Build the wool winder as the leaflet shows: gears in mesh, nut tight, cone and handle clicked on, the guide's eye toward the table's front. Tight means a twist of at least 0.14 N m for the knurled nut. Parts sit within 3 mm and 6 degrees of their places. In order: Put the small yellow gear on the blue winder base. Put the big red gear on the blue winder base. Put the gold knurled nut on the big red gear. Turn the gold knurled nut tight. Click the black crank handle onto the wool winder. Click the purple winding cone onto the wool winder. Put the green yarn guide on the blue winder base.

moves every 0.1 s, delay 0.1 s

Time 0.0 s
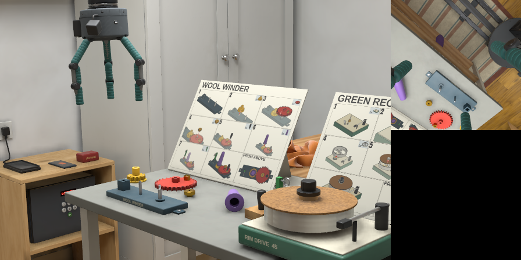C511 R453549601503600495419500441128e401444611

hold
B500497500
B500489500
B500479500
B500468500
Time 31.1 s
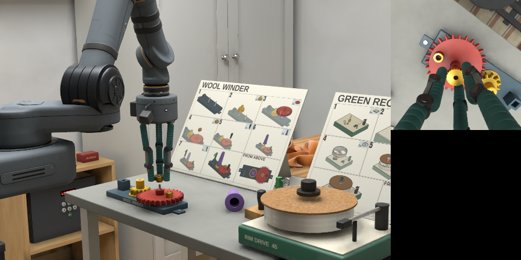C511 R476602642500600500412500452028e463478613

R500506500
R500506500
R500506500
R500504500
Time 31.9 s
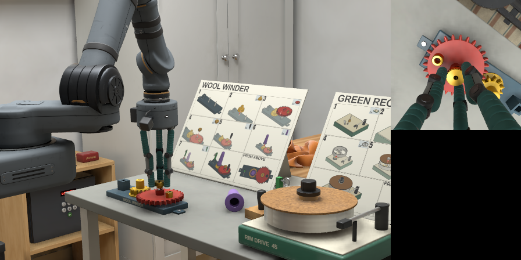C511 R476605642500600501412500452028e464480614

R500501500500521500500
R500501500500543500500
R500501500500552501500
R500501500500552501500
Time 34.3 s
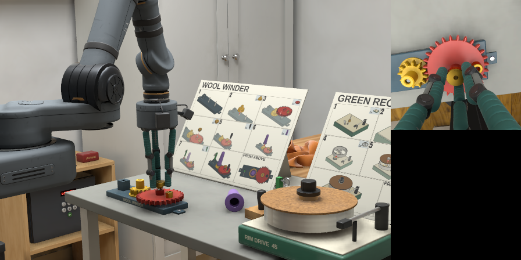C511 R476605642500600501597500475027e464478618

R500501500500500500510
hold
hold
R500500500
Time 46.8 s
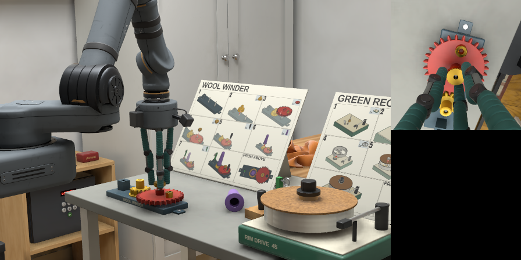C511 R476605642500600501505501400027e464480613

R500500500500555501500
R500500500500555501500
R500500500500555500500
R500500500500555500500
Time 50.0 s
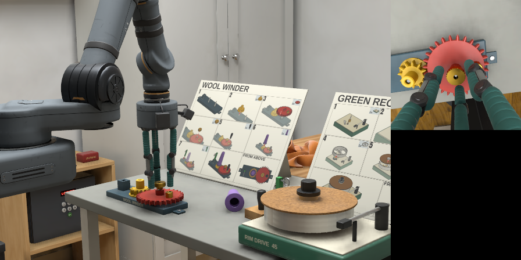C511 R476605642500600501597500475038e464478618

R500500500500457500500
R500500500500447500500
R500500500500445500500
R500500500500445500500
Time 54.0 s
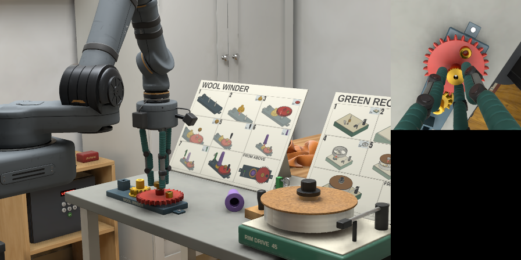C511 R476605642500600500515500401027e464481613

R500500500500555501500
R500500500500555501500
R500500500500555500500
R500500500500555500500
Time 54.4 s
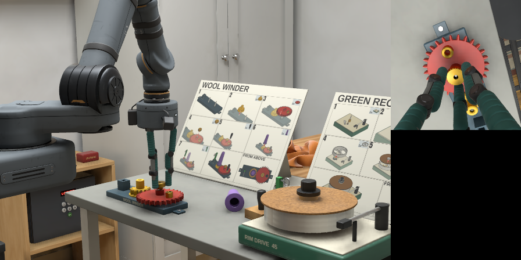C511 R476605642500600500438500422027e464480614

R500500500500555501500
R500500500500555501500
R500500500500555500500
R500500500500555500500e500502499
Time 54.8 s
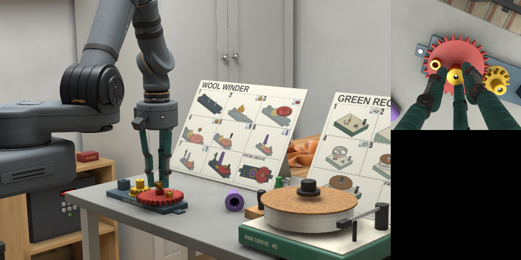C511 R476605642500600500400500492027e464480615

R500500500500555500500
R500500500500555500500
R500500500500555500500
R500500500500555500500
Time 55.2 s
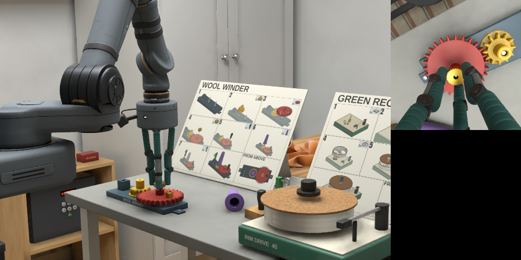C511 R476605642500600500427500568027e464480615

R500500500500555500500
R500500500500555500500
R500500500500555500500
R500500500500555500500
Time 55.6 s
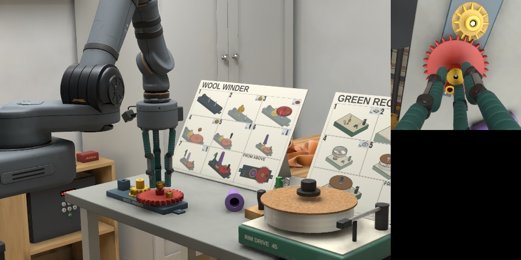C511 R476605642500600500489500599027e464480616

R500500500500555500500
R500500500500555500500
R500500500500555500500
R500500500500555500500
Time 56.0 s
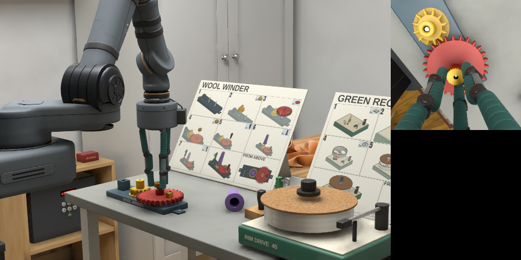C511 R476605642500600500573500568027e464479617

R500500500500555500500
R500500500500555500500e500500499
R500500500500551500500
R500500500500532500500
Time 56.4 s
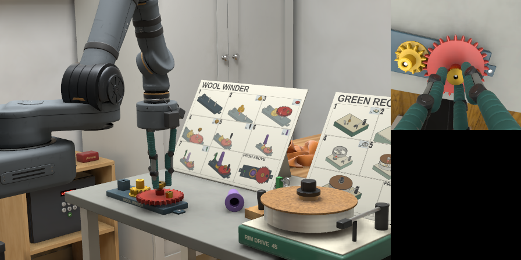C511 R476605642500600500600500494027e464479617

R500500500500512500500
hold
hold
R500500500500500500511
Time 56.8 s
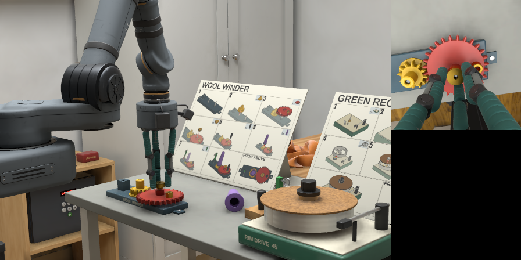C511 R476605642500600500597500475027e464479617

hold
hold
hold
R500500500500496500500
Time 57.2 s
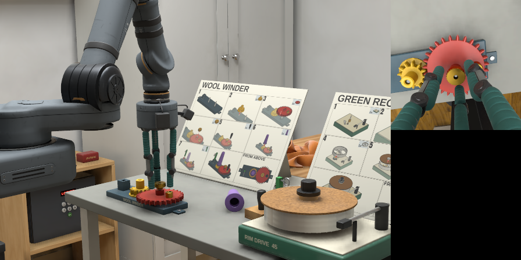C511 R476605642500600500597500475038e464479617

R500500500500477500500
R500500500500457500500
R500500500500447500500
R500500500500445500500
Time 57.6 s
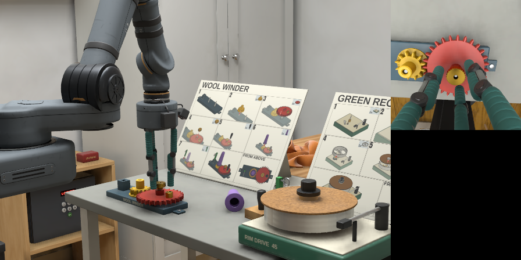C511 R476605642500600500598500517038e464479617

R500500500500445500500
R500500500500445500500
R500500500500445500500
R500500500500445500500
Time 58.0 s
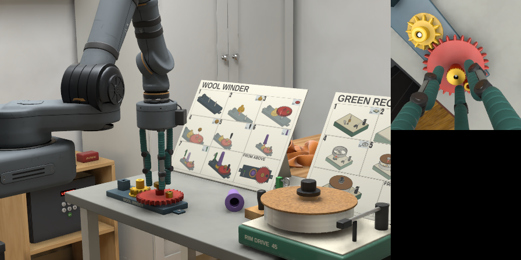C511 R476605642500600500554500584038e464479616

R500500500500445500500
R500500500500445500500
R500500500500445500500
R500500500500445500500
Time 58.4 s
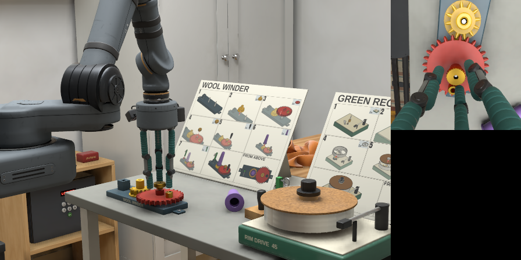C511 R476605642501600500475500597038e464480616

R500500500500445500500
R500500500500446501500e501503495
R500500500500446500500
R501500500500445500500
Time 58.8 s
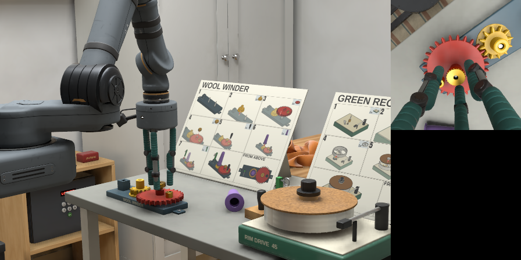C511 R476605642500600500412500548038e464480614

R500500500500445500500
R500500500500445500500
R500500500500445500500
R500500500500445500500
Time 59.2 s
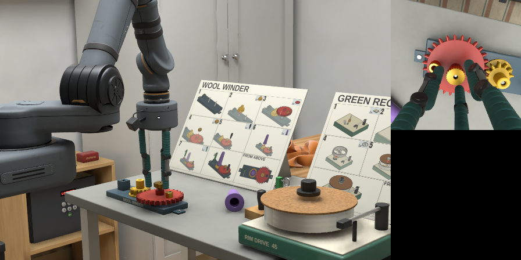C511 R476605642500600501405500468038e464480614

R500500500500445500500
R500500500500445500500
R500500500500445500500
R500500500500445499500
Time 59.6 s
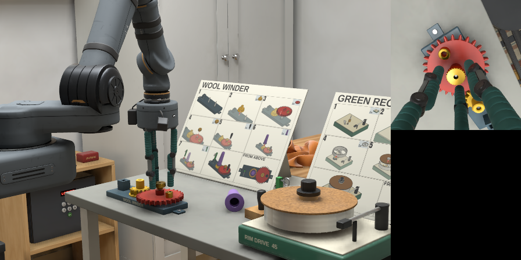C511 R476605642500600501449500414038e464481614

R500500500500445499500
R500500500500445500500
R500500500500445500500
R501500500500449500500
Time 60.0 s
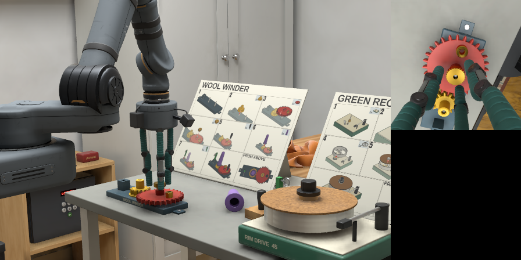C511 R476605642500600500529500404038e464481614

R500500500500468500500
R500500500500489500500
hold
R500500500500500500486
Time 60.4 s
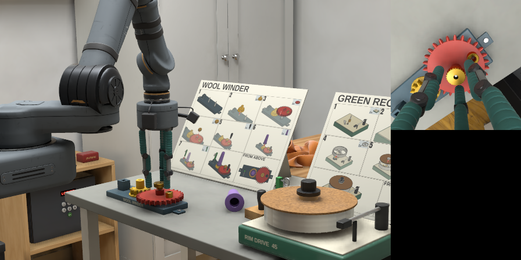C511 R476605642500600500571500429038e464481613

hold
hold
hold
R500500500500504500500
